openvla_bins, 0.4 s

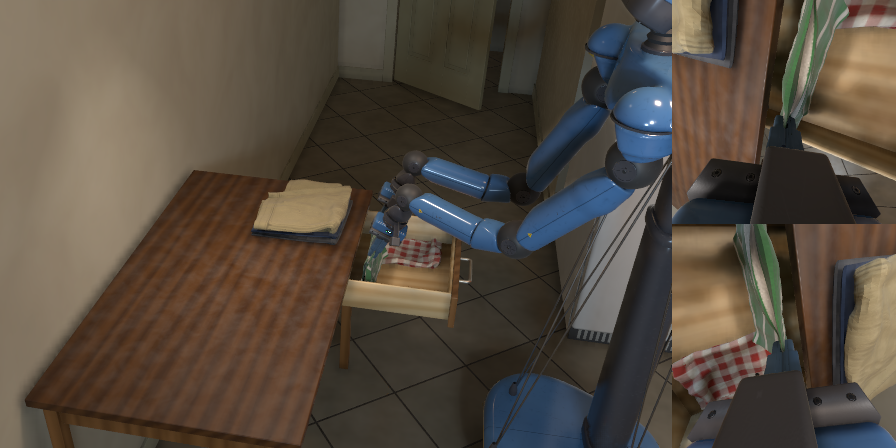R 137 -5 2242, -42 78 47, -90 -43 -9, 4. L 109 80 2110, -40 68 62, 89 44 9, 4. Base. Camera 2041, 3 -84 -54

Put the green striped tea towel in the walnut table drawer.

118 147 142 131 124 135 0 118 146 142 130 124 135 0 128 128 128
